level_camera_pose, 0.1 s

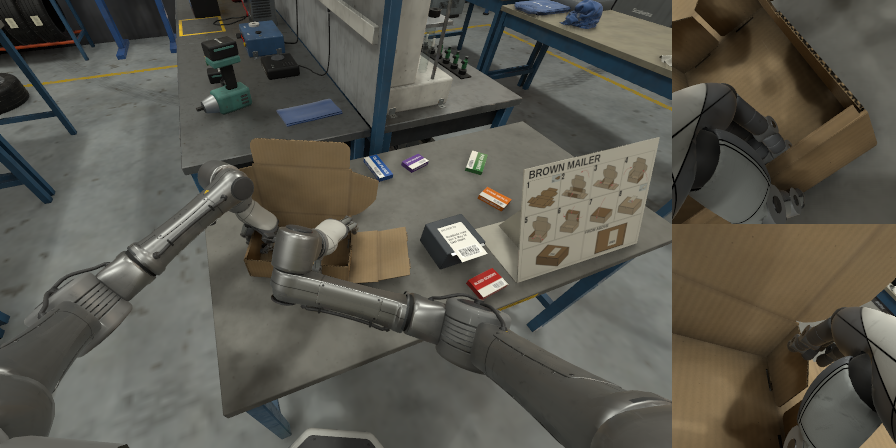R -12 630 455, 9 99 14, 53 -17 83, 104, tips 8 -21 127, 25 123 130, 6 124 128, -12 124 125. L -213 668 493, -27 96 2, -96 -27 9, 10, tips 16 -37 133, 25 -63 134, 7 -63 133, -11 -48 61. Base. Head 3 49. Camera 698, 0 76 65, 100 0 0
R497657364509599514553483583104t500500500i500500500m500500500r500500500 L447667373473596502404473509010t500500500i500500500m500500500r500500500 B500500500 E500500

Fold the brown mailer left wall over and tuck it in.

R497660364507599510553488584104i500504497m501488504 L446666374486599501401486508000t501472488i499513495m499510495r500502499
